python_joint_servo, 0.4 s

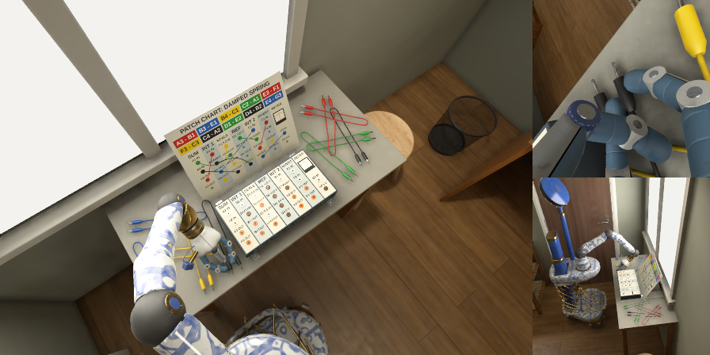R joints -18 60 -34 82 10 93 -30, 415 -73 13, -75 -15 -64, 63 13 -77, 23, tips 0 28 102, 15 3 145, -14 3 145. Torso joints 415. Base. Camera 264 -94 995, 30 -22 -93, -58 -82 1
arm.servo_j([-0.306, 1.044, -0.599, 1.428, 0.167, 1.618, -0.528])
arm.gripper.move(0.023)
arm.move_thumb(0.000, 0.028, 0.102)
arm.move_index(0.015, 0.003, 0.145)
arm.move_middle(-0.014, 0.003, 0.145)
torso.move(0.415)
base.move(0.000, 0.000, 0.000)

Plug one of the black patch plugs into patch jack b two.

arm.servo_j([-0.303, 1.054, -0.594, 1.432, 0.171, 1.606, -0.528])
arm.gripper.move(0.043)
arm.move_index(0.016, 0.027, 0.149)
arm.move_middle(-0.017, 0.028, 0.149)
torso.move(0.414)
